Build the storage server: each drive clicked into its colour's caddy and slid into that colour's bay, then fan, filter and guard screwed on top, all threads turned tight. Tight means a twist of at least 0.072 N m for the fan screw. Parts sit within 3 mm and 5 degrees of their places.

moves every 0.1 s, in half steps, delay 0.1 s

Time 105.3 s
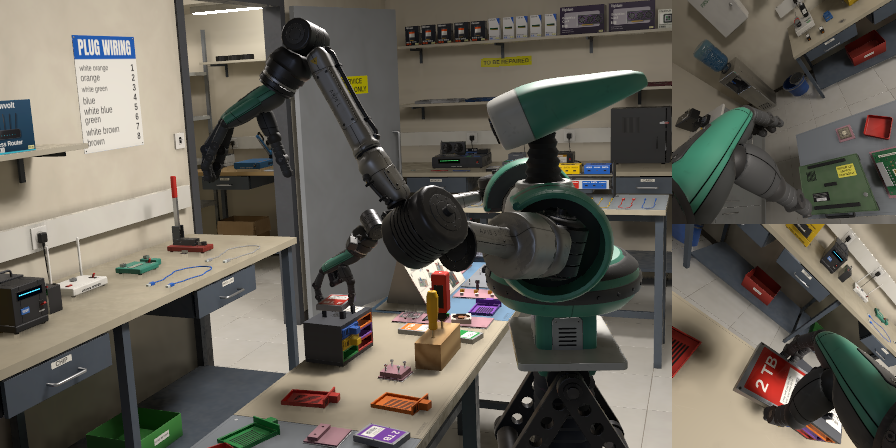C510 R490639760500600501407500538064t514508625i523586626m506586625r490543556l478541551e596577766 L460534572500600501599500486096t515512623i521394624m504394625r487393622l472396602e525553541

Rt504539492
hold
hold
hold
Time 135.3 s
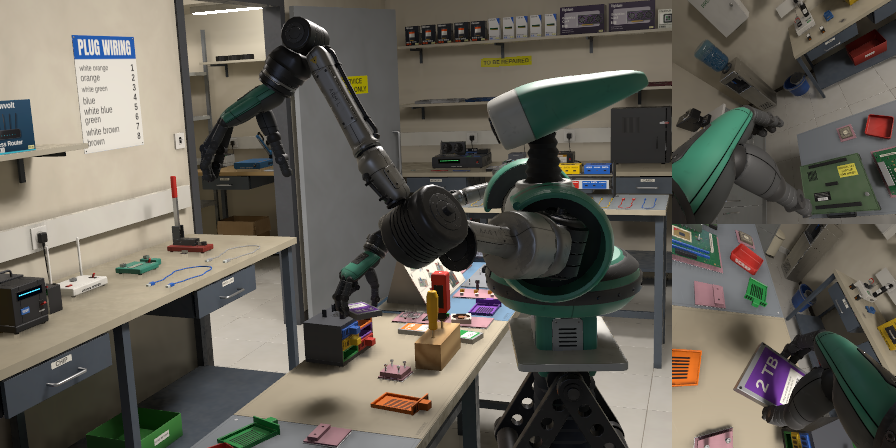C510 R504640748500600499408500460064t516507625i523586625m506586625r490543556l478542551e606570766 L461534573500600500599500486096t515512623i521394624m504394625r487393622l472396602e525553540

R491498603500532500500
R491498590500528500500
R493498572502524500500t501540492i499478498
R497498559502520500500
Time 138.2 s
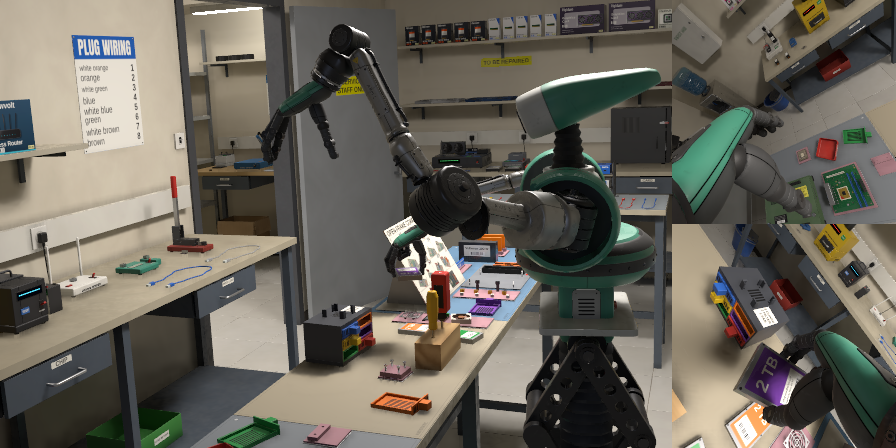C510 R546640834500600500400500498064t515507625i524586626m506586625r490543556l478542551e651570817 L482534641500600500597500474096t515512623i521394624m504394625r487393622l472396602e542553604

B485450485
B485450485
B485452485
B485453485
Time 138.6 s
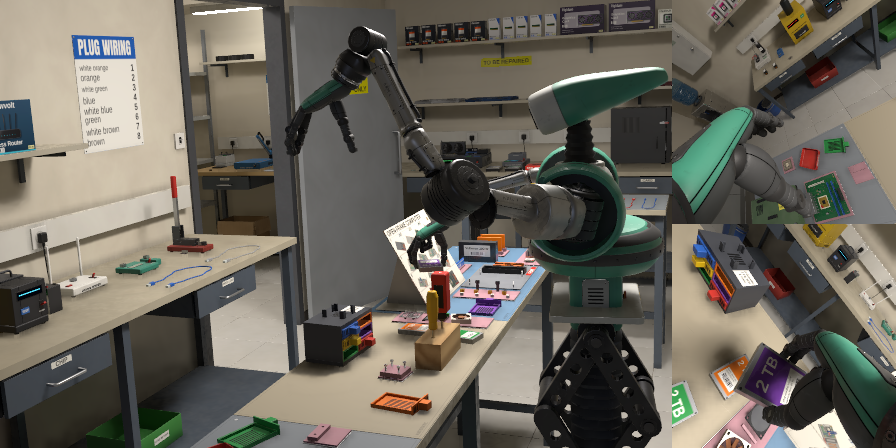C510 R564640856500600500400500502064t515507625i524586626m506586625r490543556l478542551e668570834 L491534666500600500595500470096t515512623i521394624m504394625r487393622l472396602e550553626

B485454486
B486456487
B487459488
B489461488
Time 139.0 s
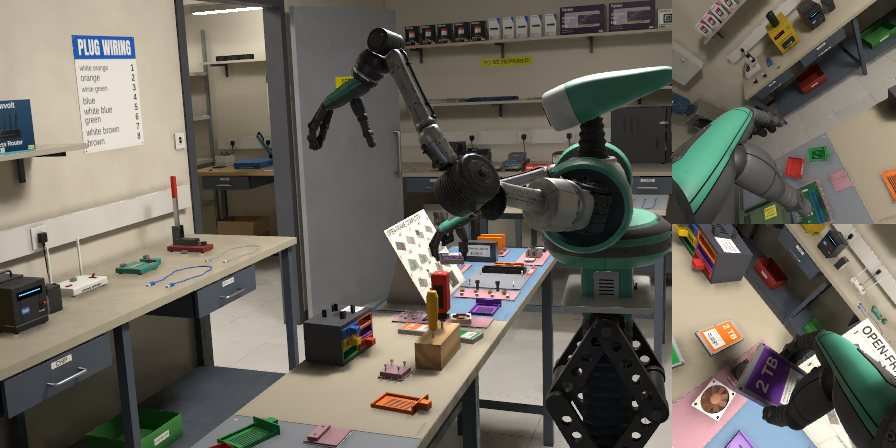C510 R583640875499600499400499506064t515507625i524586626m506586625r490543556l478542551e685570848 L502534688500600500594500466096t515512623i521394624m504394625r487393622l472396602e559553645

B490464489
B490467490
B491471491
B492475492
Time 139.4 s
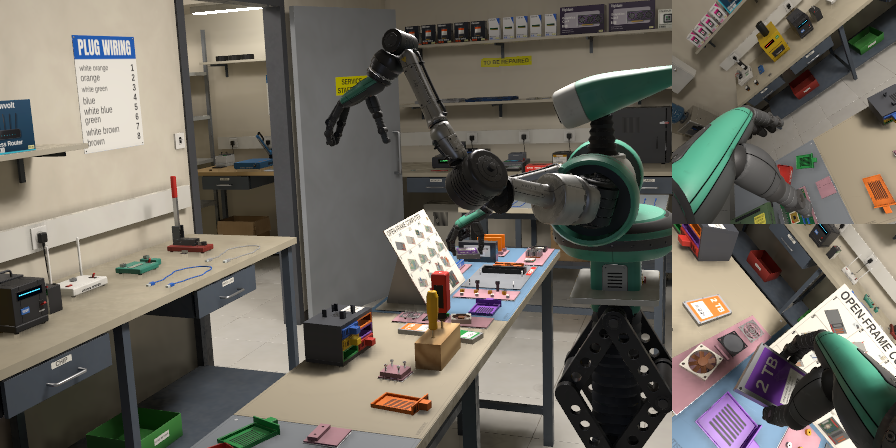C510 R596640889500600499400500509064t515507625i524586626m506586625r490543556l478542551e697570859 L510534705500600500593500463096t515512623i521394624m504394625r487393622l472396602e565553659

B493479493
B494482495
B496486496
B498490497
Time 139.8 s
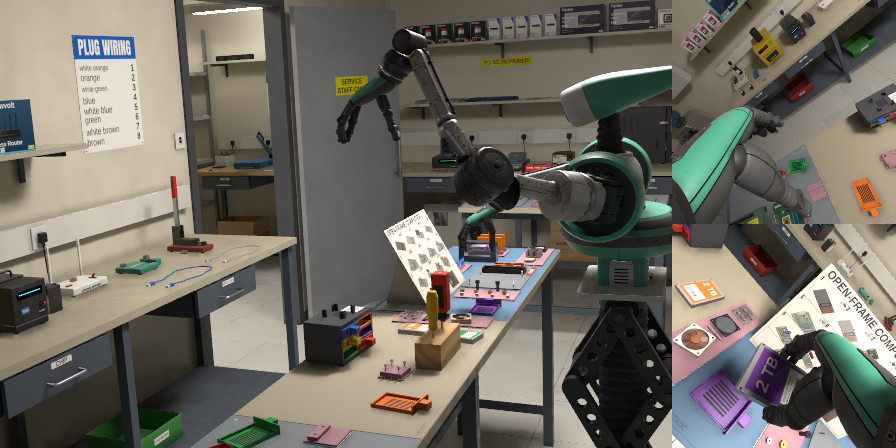C510 R605640897499600500401499511064t515507625i524586626m506586625r490543556l478542551e705570864 L516534714500600500592500461096t515512623i521394624m504394625r487393622l472396602e569553667

hold
Rt504540491
hold
hold
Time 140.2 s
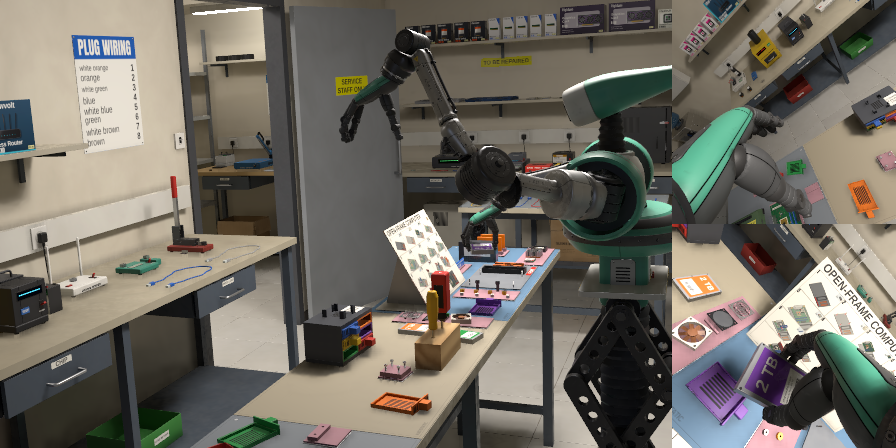C510 R607640899499600499401500511064t516507625i524586626m506586625r490543556l478542551e705570865 L516534717500600500592500461096t515512623i521394624m504394625r487393622l472396602e569553668

hold
hold
hold
hold
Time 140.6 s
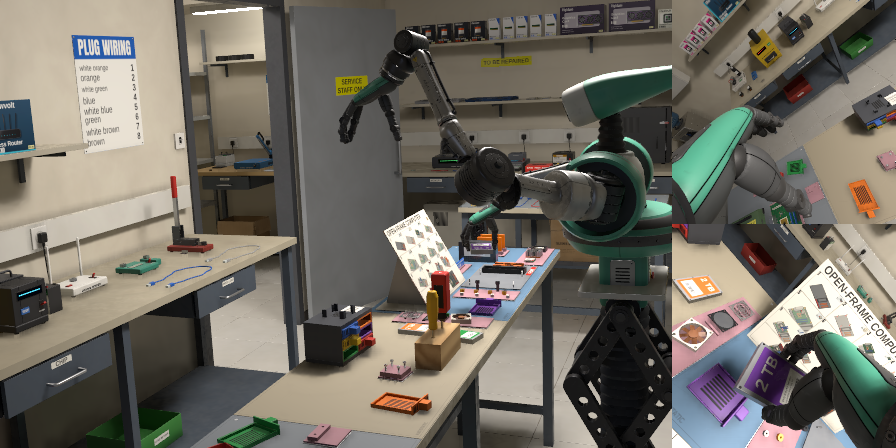C510 R607640898500600500401500511064t516507625i524586626m506586625r490543556l478542551e705570865 L516534716500600500592500461096t515512623i521394624m504394625r487393622l472396602e569553668

hold
hold
R500522498500508500500
R503548497500516500500
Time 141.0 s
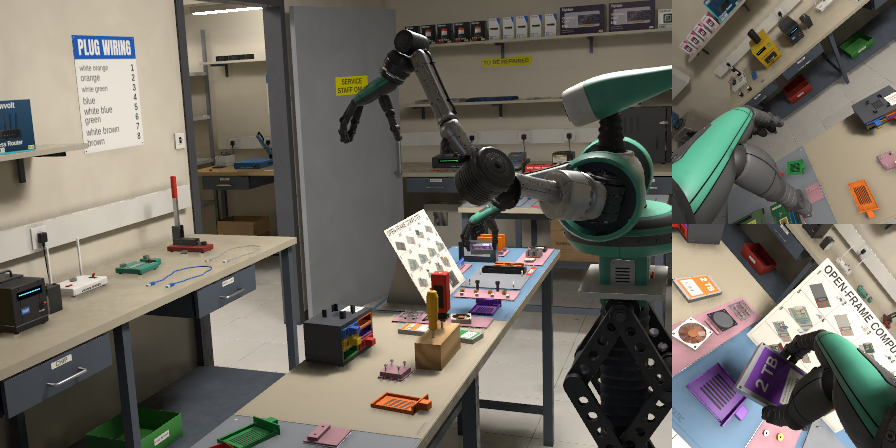C510 R606640898499600500401499512064t516507625i524586626m506586625r490543556l478542551e705570865 L516534716500600500592500461096t515512623i521394624m504394625r487393622l472396602e569553668

R505572497500522500500
R505580497502524500500
R505578497500524500500
R503568495500522500500
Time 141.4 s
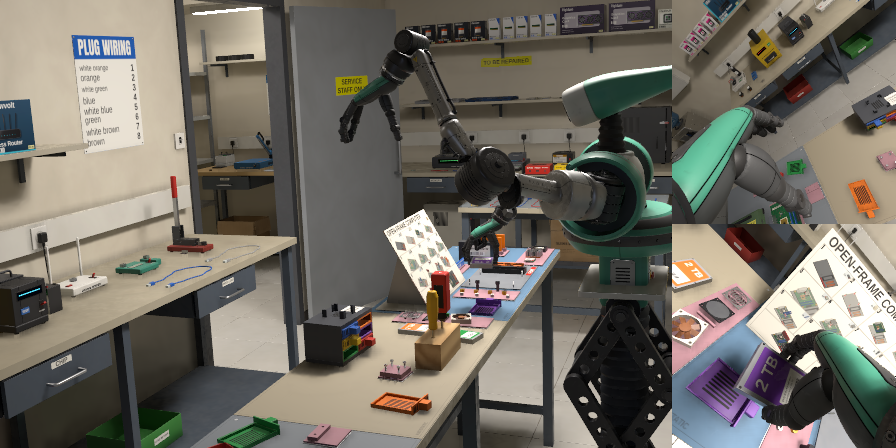C510 R607656898500600500404500528064t516507625i524586626m506586625r490543556l478542551e703573866 L516534716500600500592500461096t515512623i521394624m504394625r487393622l472396602e569553668

R503552497502518500500
R501538496502512500500
R502520500t502540492
R502506500500502500500
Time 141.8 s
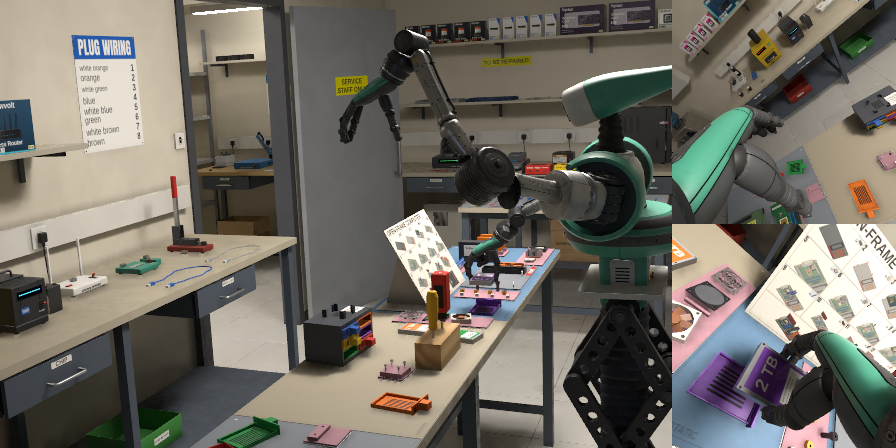C510 R608666897500600500408500538064t516507625i524586626m506586625r490543556l478542551e701576867 L516534716500600500592500461096t515512623i521394624m504394625r487393622l472396602e569553668

hold
hold
hold
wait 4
R499514485499500504500
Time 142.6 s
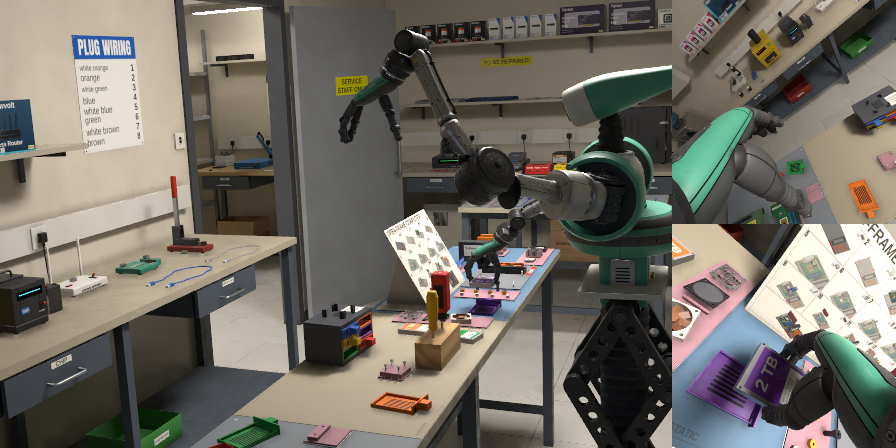C510 R608666897500600500408500539064t516507625i524586626m506586625r490543556l478542551e701576867 L516534716500600500592500461096t515512623i521394624m504394625r487393622l472396602e569553668

R497530470498500508500t501540491
R493544459496500509500
R493546459496502509500
R494548466496502509500
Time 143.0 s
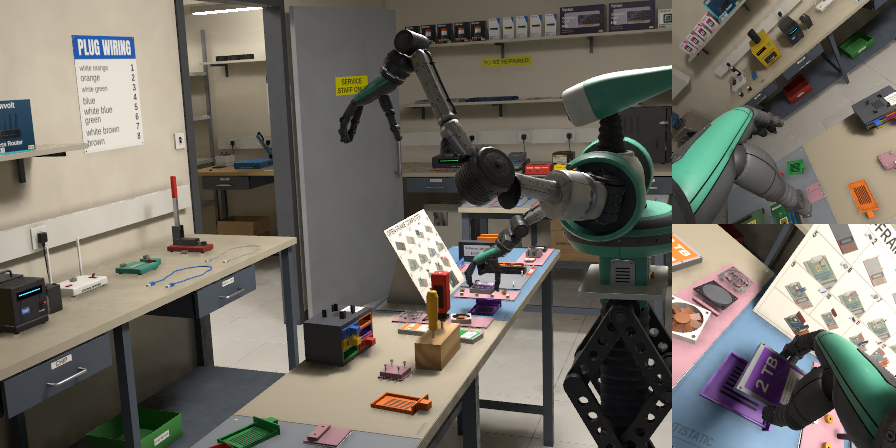C510 R607673891494600498408496539064t515507624i524586626m506586625r490543556l478542551e700579867 L516534716500600500592500461096t515512623i521394624m504394625r487393622l472396602e569553668

R495542476
R498532489499500504500
R500522498
R505512503
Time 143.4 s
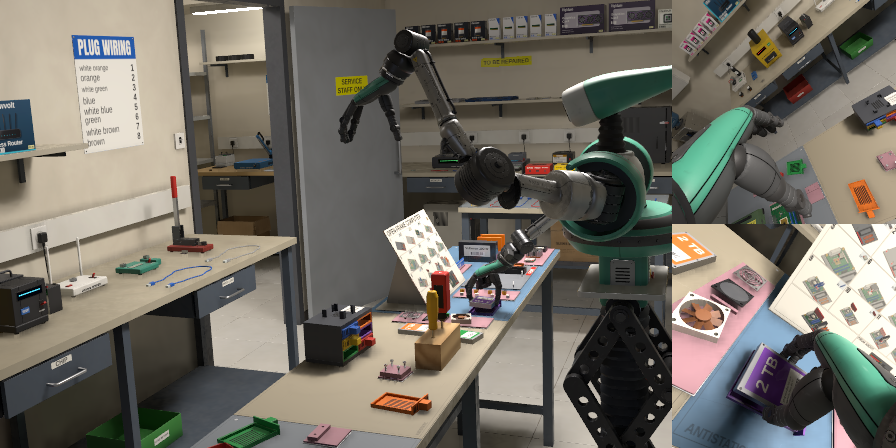C510 R606682887490599496409493540064t515507624i524586626m506586625r490543556l478542551e698583867 L516534716500600500592500461096t515512623i521394624m504394625r487393622l472396602e569553668

R509502506500500498500
R508502508498500491500
R501502504495500487500
R497502497501498488500
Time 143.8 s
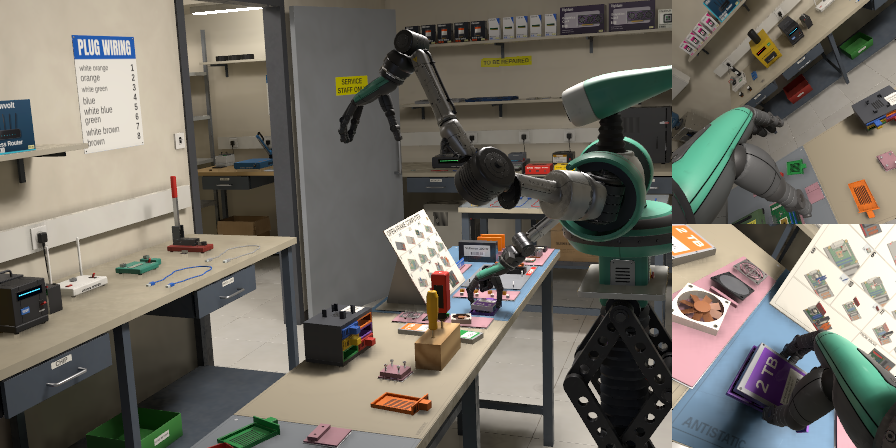C510 R607684888494600495408496540064t515507624i524586626m506586625r490543556l478542551e697583867 L516534716500600500592500461096t515512623i521394624m504394625r487393622l472396602e569553668

R497502495506498491500
R497500495507500497500
hold
hold
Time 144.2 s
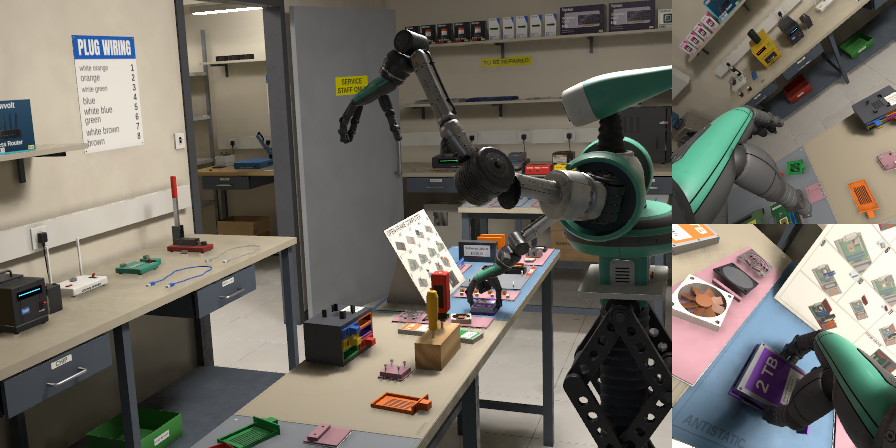C510 R607684888499600498408500539064t515507624i524586626m506586625r490543556l478542551e696584867 L516534716500600500592500461096t515512623i521394624m504394625r487393622l472396602e569553668

hold
Rt502531495i499484498m500485497
Rt501511500i500495500m500495500
R500498500t500499500i500501500m500501500
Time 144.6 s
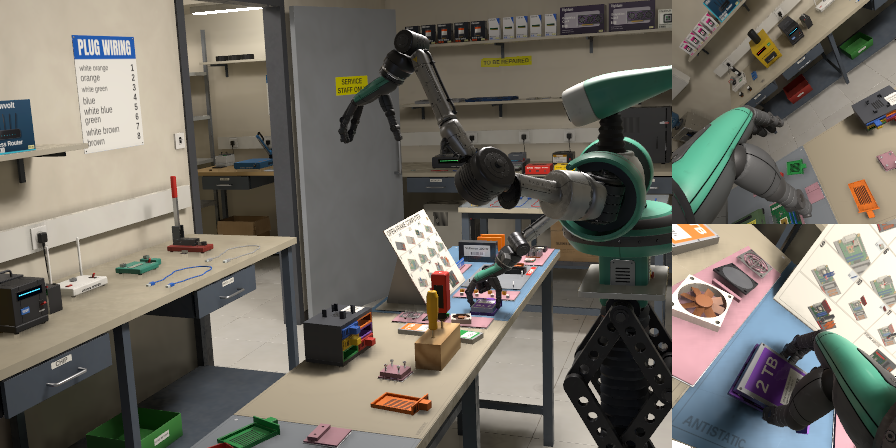C510 R607684888499600498408499539065t515507624i524586625m507586625r490543556l478542551e696584867 L516534716500600500592500461096t515512623i521394624m504394625r487393622l472396602e569553668

Rt500499500i500501500m500501500
R500490500t500499500i500502500m500502500
R500482498t500499500i500502500m500502500
R503478497500502498500t500495500i500506500m500505500r500499501l500499501
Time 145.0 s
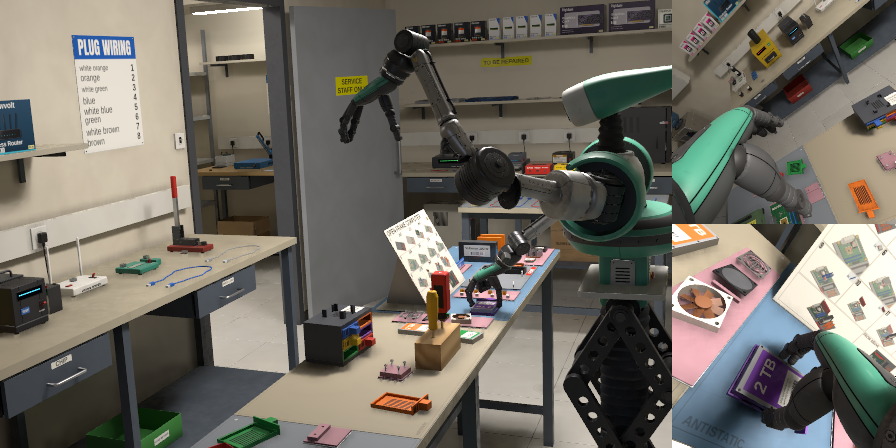C510 R607682888498600498408499539070t515504624i524588626m507589626r490543556l478542551e697583867 L516534716500600500592500461096t515512623i521394624m504394625r487393622l472396602e569553668

R503482497503502497500r500499502l501497503
R502488499t500498500i500503500m500502500r500498506l500499504
Rt500501500i500499500r500499504l501499503
Rt500502500i500498500m500499500r500497504l501500506
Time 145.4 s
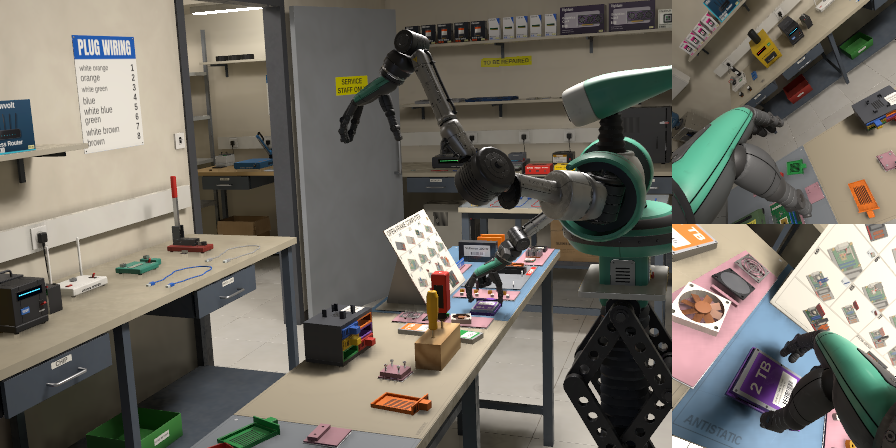C510 R607680887500600500408500540077t515500624i524593626m507592626r490541560l478540554e698582867 L516534716500600500592500461096t515512623i521394624m504394625r487393622l472396602e569553668

Rr500498504
hold
hold
R500502498t500505500i500495500m500495500r500501502l500500501
R500504498500502500500t500511500i500490500m500489500
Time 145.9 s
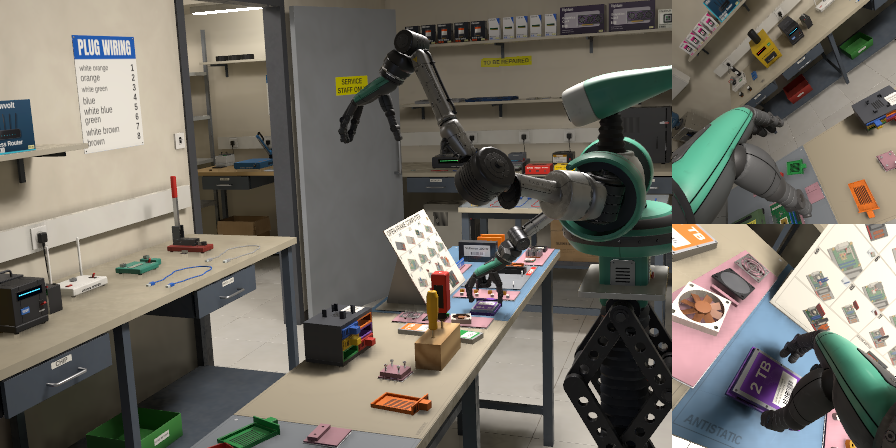C510 R607680887500600500408500540075t515502624i524591626m507591626r490539564l479539559e698582867 L516534716500600500592500461096t515512623i521394624m504394625r487393622l472396602e569553668

Rt500512500i500489500m500488500
Rt500506500i500495500m500494500
R500500500t500509500i500496500m500496499r500500499l500500499
Rt500499500m500497500r500500501l501500500
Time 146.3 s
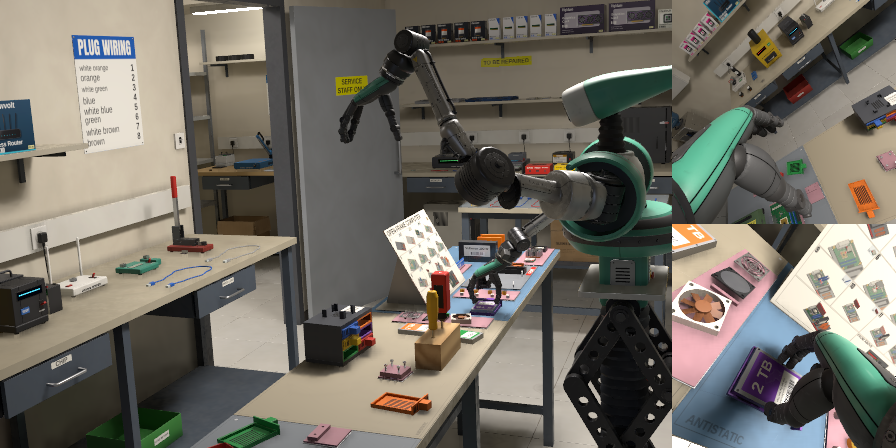C510 R607680887500600500409500541053t515513624i524581626m507580626r490540566l479539560e697582867 L516534716500600500592500461096t515512623i521394624m504394625r487393622l472396602e569553668

R500502500t500503500i500496500m500497500l501500500
Rt501513498i499492499m500492499r500501499l500500499
R500504500t500502500i500498500m500499500r500501500l499500500
R500506500i500501500
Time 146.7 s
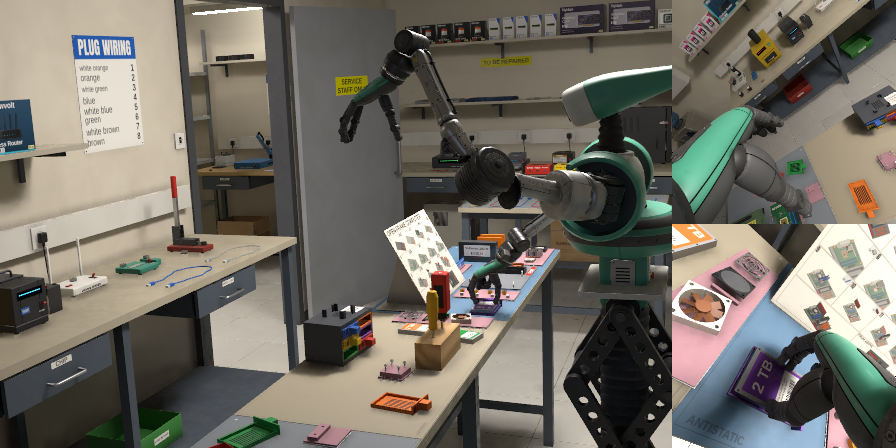C510 R607681887500600500409500541038t515522624i523574625m506574625r490540565l479539559e697582867 L516534716500600500592500461096t515512623i521394624m504394625r487393622l472396602e569553668

R500510500r500500501l500500501
R502514500
R502518500m500501500
R502522500
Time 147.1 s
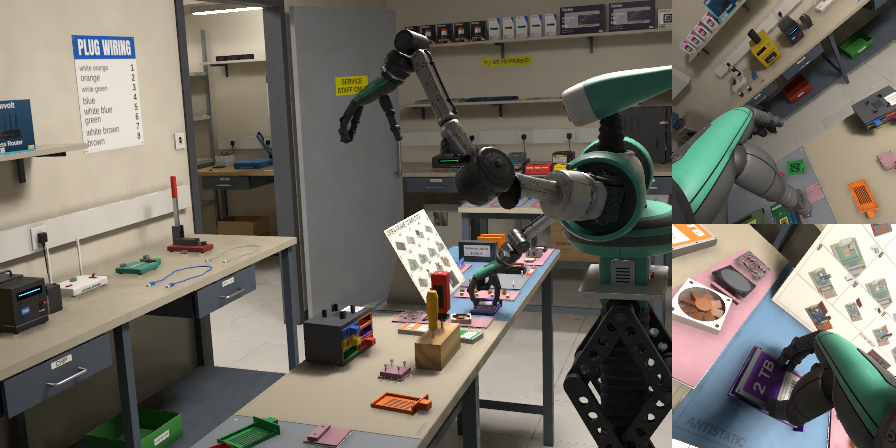C510 R607682887499600500409500541044t515517624i523576625m506576625r490541566l478539560e697583867 L516534716500600500592500461096t515512623i521394624m504394625r487393622l472396602e569553668

R504528501m500502500
R504530501
Rm500503501
Ri501502500
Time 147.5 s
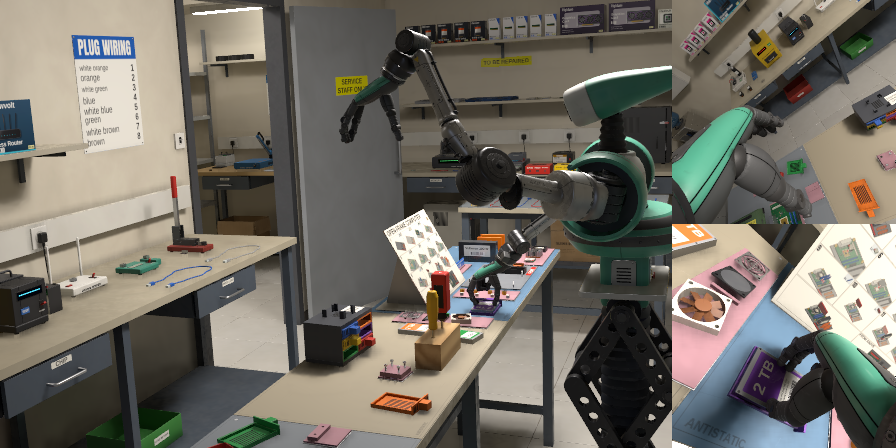C510 R607682887499600500409499541045t514516624i523576625m506576625r490541566l478539560e696584867 L516534715500600501592500461096t515512623i521394624m504394625r487393622l472396602e569553668

R504530501m500501501
Rt501500501i501502501
R506526501t501497501i500506501m500504501
R506506501t502490501i500513501m500511501
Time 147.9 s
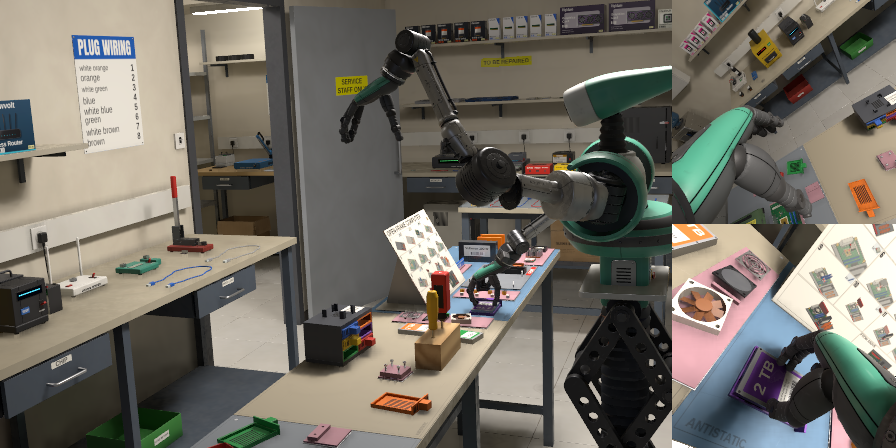C510 R607682887500600500409500541045t514517624i524577625m506577625r490541566l478539560e696584867 L516534715500600501592500461096t515512623i521394624m504394625r487393622l472396602e569553668

R505484503t502481500i500520499m500519500
R504472511t501479499i500527497m500526498
R505472513t499487499i500514499m500515499
R504482507t499495500i500503501m500504500
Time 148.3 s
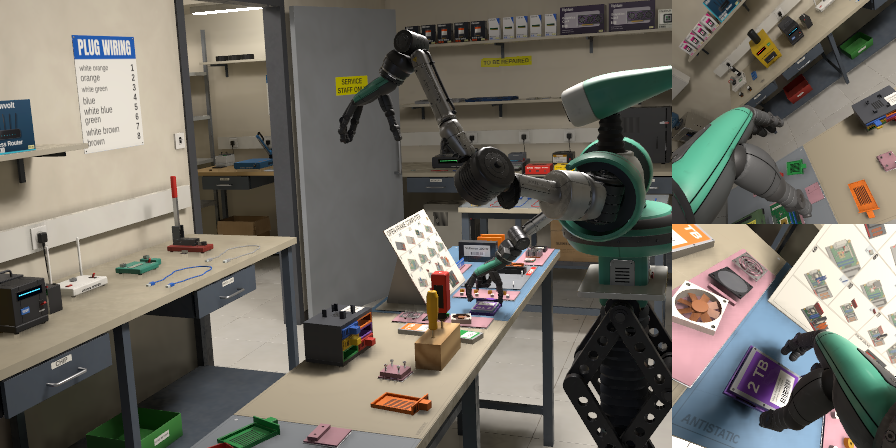C510 R608678889500600500409500541092t516496624i524603624m506602624r490541566l478539560e698581867 L516534716500600500592500461096t515512623i521394624m504394625r487393622l472396602e569553668

Ri500496501m500497501
hold
Ri500498500m500498500
hold
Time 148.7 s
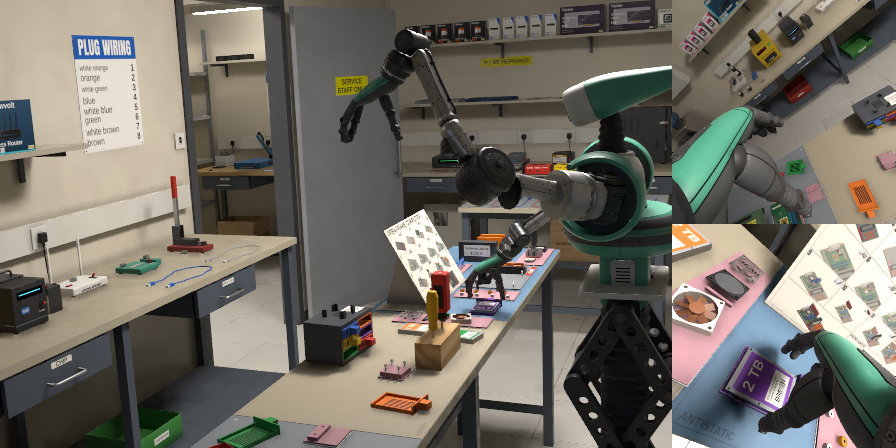C510 R608677889500600500409500541089t515495625i524599625m506599625r490541566l478539560e699580867 L516534716500600500592500461096t515512623i521394624m504394625r487393622l472396602e570553668

hold
R500502500
hold
hold
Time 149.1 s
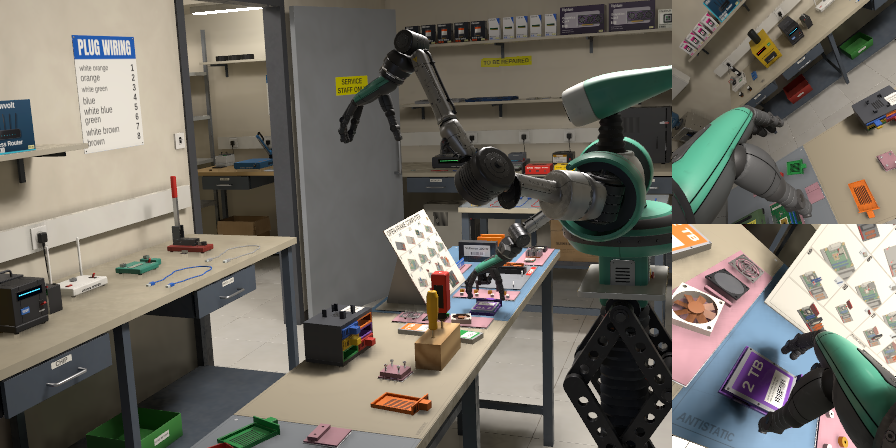C510 R608678889500600500409500541089t515495625i524598625m506598625r490541566l478539560e699580867 L516534716500600500592500461096t515512623i521394624m504394625r487393622l472396602e569553668

hold
R500516500500498500500
R500530500500496500500
R502536500
R500532500
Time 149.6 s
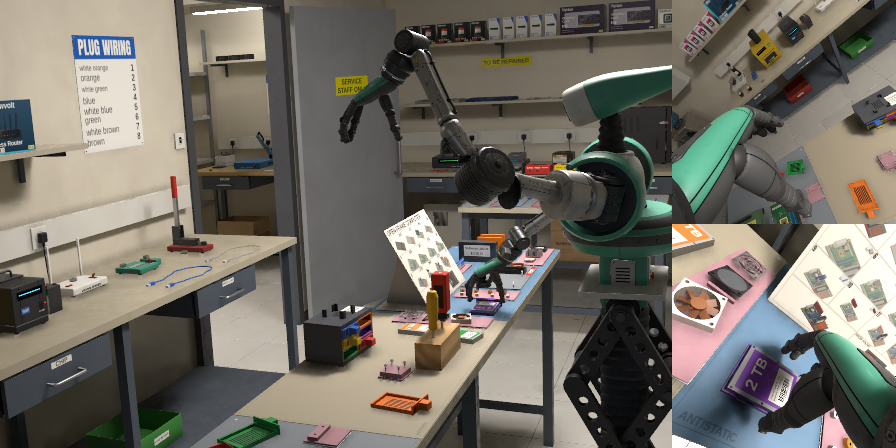C510 R608682889500600500408500539089t515495625i524598625m506598625r490541566l478539560e697583867 L516534716500600500592500461096t515512623i521394624m504394625r487393622l472396602e569553668

R501526502
R500520500
hold
hold
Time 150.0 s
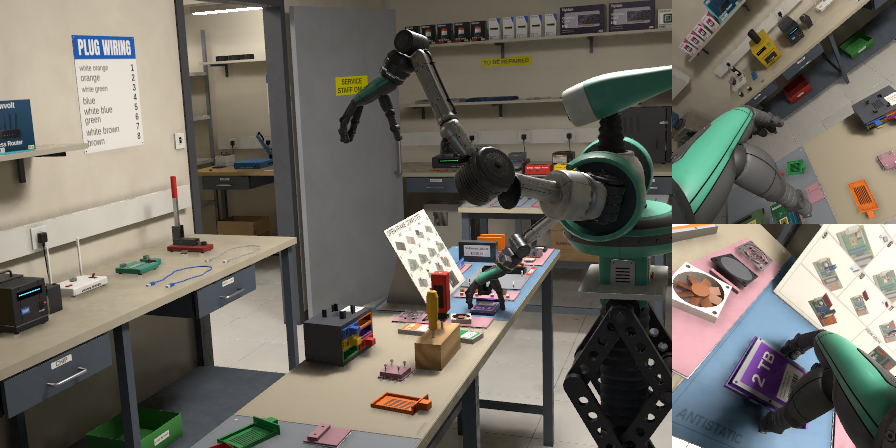C510 R608686889500600500408500539088t515495625i524598625m506598625r490541566l478539560e695585867 L516534716500600500592500461096t515512623i521394624m504394625r487393622l472396602e569553668

hold
hold
Rt500505500i500494500m500494500
Rt500511500i500489500m500488500
Rt500511500i500488500m500487500
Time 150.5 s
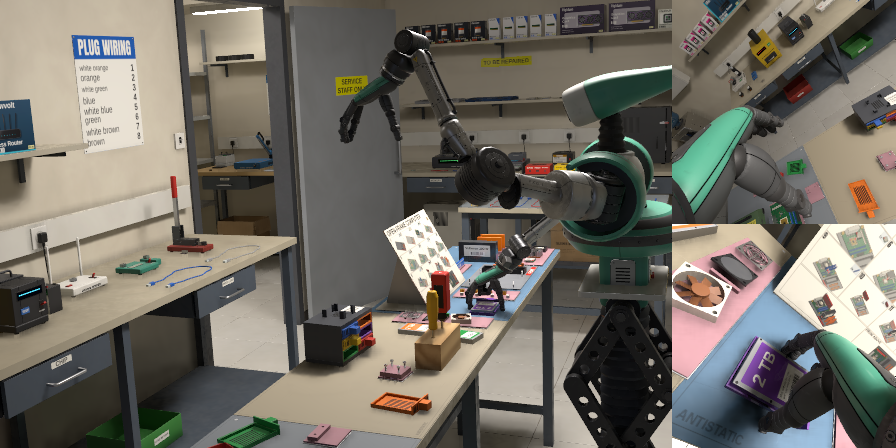C510 R608687889499600500408500539083t515498625i524595625m506596625r490541566l478539560e695585867 L516534716500600500592500461096t515512623i521394624m504394625r487393622l472396602e569553668

Rt500511500i500501500m500488501
Rt500506500i500497500m500497500
Rt501522500i499488500m500489499r500500497l501500498
R502504499500500498500t502538496i498479499m500481497
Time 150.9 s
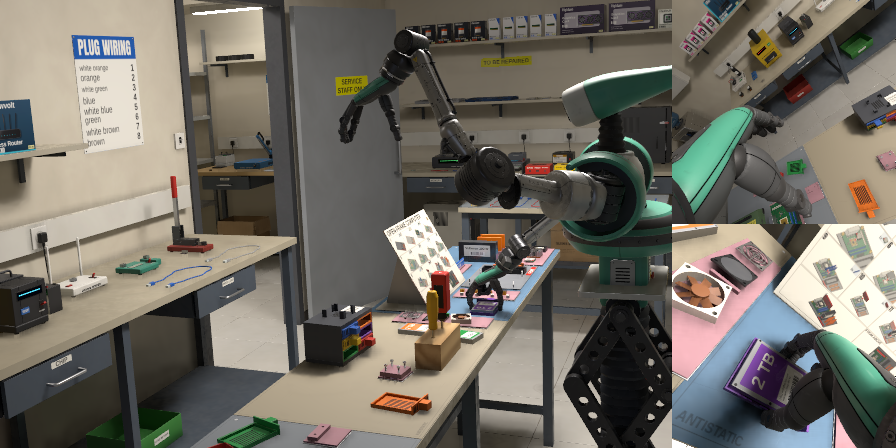C510 R608686889499600500408499539074t515502624i524591625m506591625r490541566l478539560e695585867 L516534716500600500592500461096t515512623i521394624m504394625r487393622l472396602e569553668

Rt503544493i498478499m500478496r500500497l501500497
Rt503544492i499477498m500478496r500500497l501500497
hold
Rr500500497l500500498
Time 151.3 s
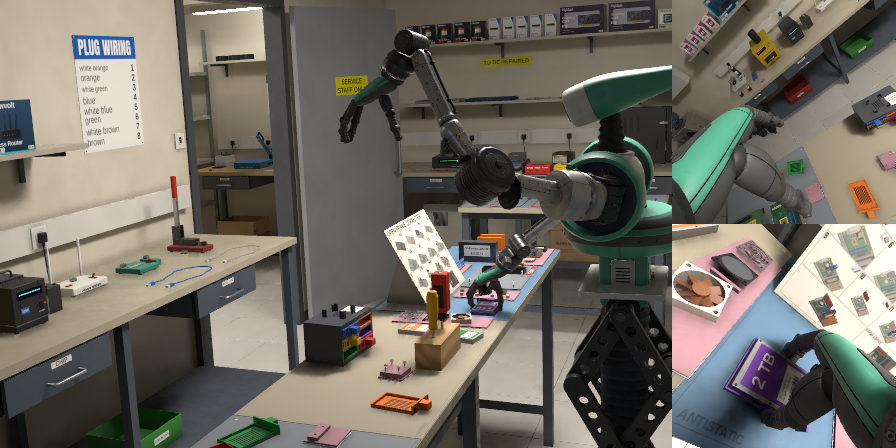C510 R608686889500600500408500539071t515504625i524589625m506589625r490540562l479539556e695585867 L516534716500600500592500461096t515512623i521394624m504394625r487393622l472396602e569553668

Rr500500497l500500498
R500500500
R500494500t502543492m499478496r500501497l500501498
R500482500
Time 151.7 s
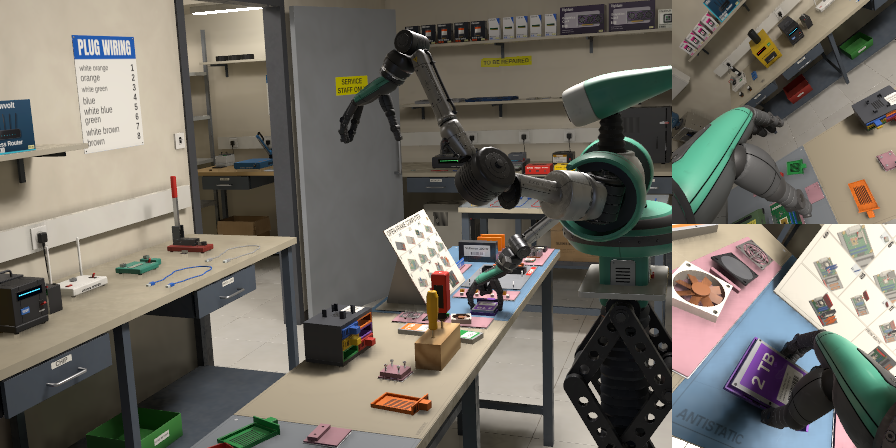C510 R608686889500600500408500539071t515504625i524589625m507589625r491540559l479540554e696585867 L516534716500600500592500461096t515512623i521394624m504394625r487393622l472396602e569553668

R500462500
R500442500500510500500r499501499l500501498
R499422498500528500500
R499410498500542502500
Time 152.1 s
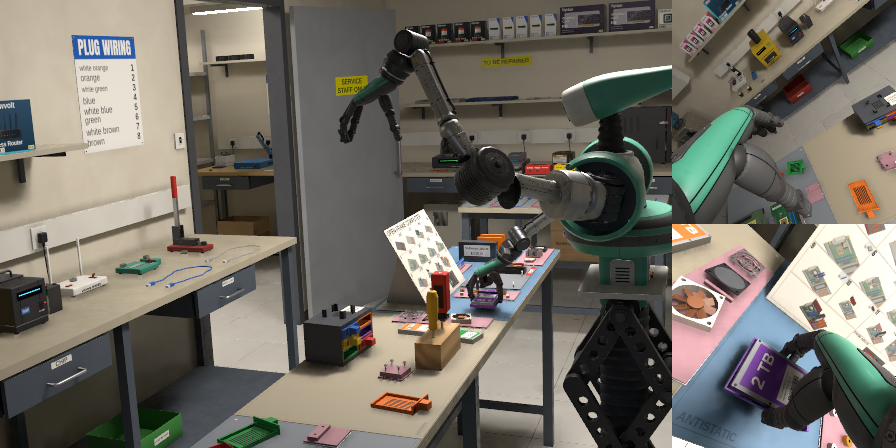C510 R608676889501600500412500547071t515504625i524589625m506589625r490542557l478541551e699579867 L516534716500600500592500461096t515512623i521394624m504394625r487393622l472396602e569553668

R500402500500550502500r500501499l500501499
R500406500500550500500
R498414500500544500500
R498428500500538500500
